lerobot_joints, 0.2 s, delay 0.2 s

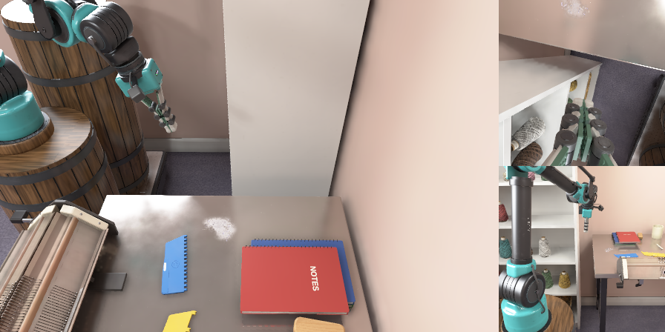R joints -63 11 117 12 75 62, 441 522 197, -6 32 -94, -3 -95 -32, 0. Camera 1156 723 715, -74 -1 -67, -1 100 0
{"j1.pos": -62.8, "j2.pos": 11.0, "j3.pos": 116.8, "j4.pos": 12.2, "j5.pos": 74.9, "j6.pos": 62.0, "grip.pos": 0}

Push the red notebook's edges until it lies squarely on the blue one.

{"j1.pos": -55.0, "j2.pos": 19.8, "j3.pos": 119.5, "j4.pos": 18.8, "j5.pos": 71.5, "j6.pos": 53.0, "grip.pos": 0}
